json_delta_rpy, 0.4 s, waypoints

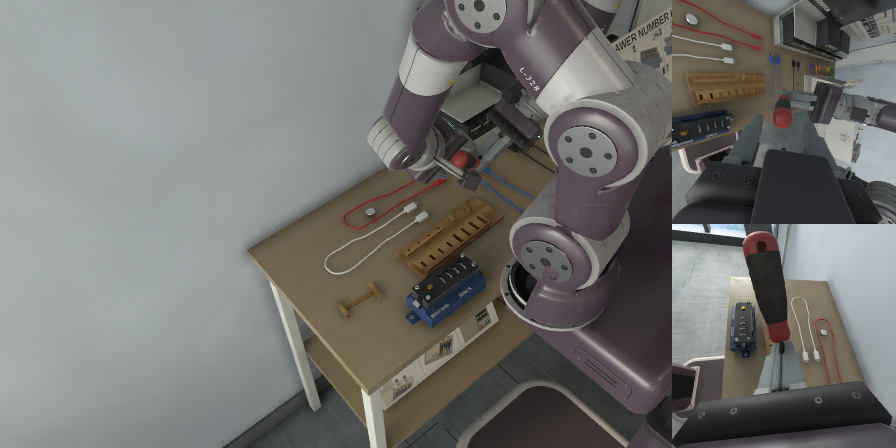R 380 -21 218, 20 71 -68, 96 0 29, 5. L 348 83 314, 21 -71 -67, -22 -70 68, 58. Base. Camera -156 618 940, 60 -34 -73, -59 -80 -11

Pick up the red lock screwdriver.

{"right": {"position": {"x": -0.1, "y": -0.3, "z": 0.2}, "grip": 0.00}, "left": {"position": {"x": 16.2, "y": -52.2, "z": -50.5}}}
